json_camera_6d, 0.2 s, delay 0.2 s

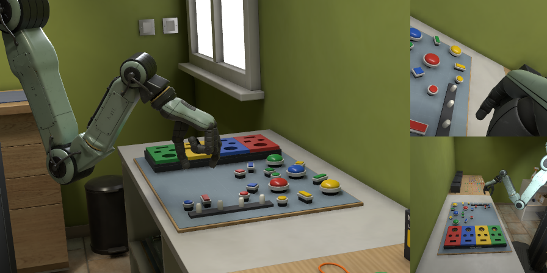R -14 60 1538, 7 97 23, 99 -4 -10, 27, tips 20 24 149, 20 88 150, 8 52 90, -13 48 80. Base. Camera 572, -5 -97 -24
{"arm": {"position": [-0.014, 0.060, 1.538], "rotation": [0.089, -0.240, 0.967, 0.994, -0.042, -0.102], "gripper": 0.027, "thumb": [0.020, 0.024, 0.149], "index": [0.020, 0.088, 0.150], "middle": [0.008, 0.052, 0.090], "ring": [-0.013, 0.048, 0.080]}, "base": [0.000, 0.000, 0.000]}

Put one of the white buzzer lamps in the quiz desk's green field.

{"arm": {"position": [-0.016, 0.116, 1.560], "rotation": [0.089, -0.239, 0.967, 0.994, -0.042, -0.102], "gripper": 0.027, "thumb": [0.020, 0.024, 0.149], "index": [0.020, 0.088, 0.150], "middle": [0.008, 0.052, 0.090], "ring": [-0.013, 0.049, 0.080]}, "base": [0.000, 0.000, 0.000]}
